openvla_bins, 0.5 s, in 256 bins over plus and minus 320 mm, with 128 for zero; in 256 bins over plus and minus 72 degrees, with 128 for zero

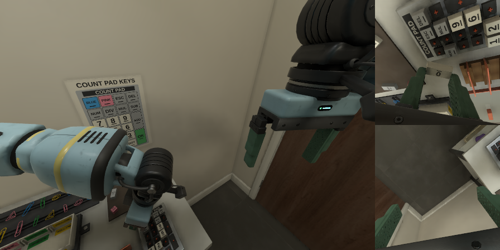R 175 60 233, 0 87 49, -100 4 -7, 110. L -143 260 356, -38 80 47, -4 49 -87, 34. Base. Camera 471, 0 -87 -49

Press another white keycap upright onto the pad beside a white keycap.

128 128 128 128 128 128 255 151 141 109 128 195 166 72 128 128 128
